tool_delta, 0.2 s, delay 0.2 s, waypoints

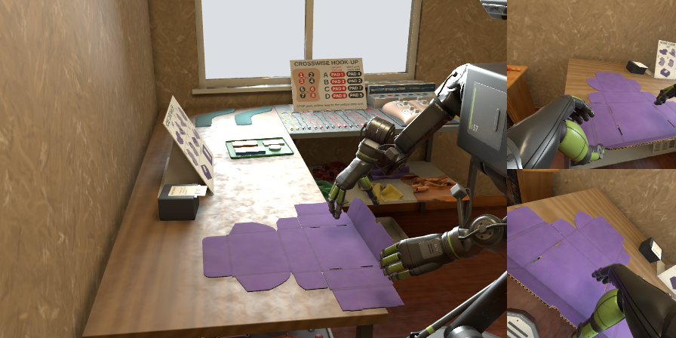R 273 593 1240, 20 98 4, -96 20 -21, 96, tips 15 -12 123, 21 106 124, 4 106 126, -13 107 122, -28 104 102. L 320 594 976, -15 70 70, 98 0 22, 52, tips 15 -13 124, 21 -80 125, 4 -80 125, -12 -81 122, -27 -83 109. Base. Camera 1447, -1 36 93, 100 2 0

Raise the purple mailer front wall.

R501522491489497472499t500500500i500500499m500500500r500500499l500500500 L516434493493512476499t500500500i500500500m500499500r500500500 B500500500
